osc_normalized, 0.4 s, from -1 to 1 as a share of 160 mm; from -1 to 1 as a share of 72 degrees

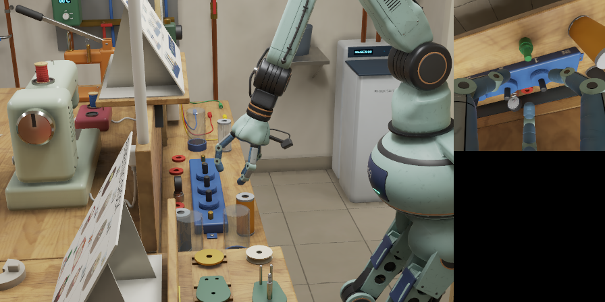R 450 88 77, 36 3 -93, 67 69 28, 60, tips 0 -38 146, 33 19 146, -33 19 147. Base. Camera 603 1614 747, -8 -92 -37, -100 9 -2

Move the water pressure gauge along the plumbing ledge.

[0.119, -0.087, 0.071, 0.195, -0.035, -0.276, 0.14, 0.000, 0.000, 0.000, 0.000, 0.000, 0.000, 0.000, 0.000, 0.000, 0.000, 0.000, 0.000]
